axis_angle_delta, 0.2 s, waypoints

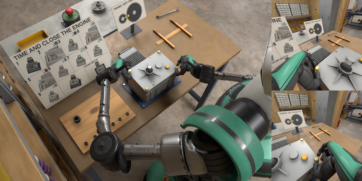R 392 -97 1002, 46 33 -83, 58 -81 0, 11, tips 17 29 106, 17 66 108, 6 43 74, -10 41 65, -22 39 59. L 516 89 1001, -23 -52 -83, -92 39 1, 11, tips 18 -29 106, 17 -66 107, 7 -43 74, -10 -40 66, -21 -38 59. Base. Camera 5 471 1926, 39 -32 -87, -63 -78 0

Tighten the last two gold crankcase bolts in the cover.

right position: 0.1 -0.1 0.1; rotation: 0.04 0.02 1.00 13.8; gripper: 1.1; thumb: 0.1 0.0 0.1; index: 0.0 0.0 0.0; middle: 0.0 0.0 0.0; ring: 0.0 -0.1 0.1; little: 0.1 0.0 -0.1
left position: 0.1 -0.1 0.0; rotation: -0.02 0.02 1.00 15.0; thumb: 0.0 0.0 0.0; index: 0.0 0.0 0.0; middle: 0.0 0.0 0.0; ring: 0.0 0.0 0.0; little: 0.0 -0.1 0.1
base: 0.0 0.0 0.0
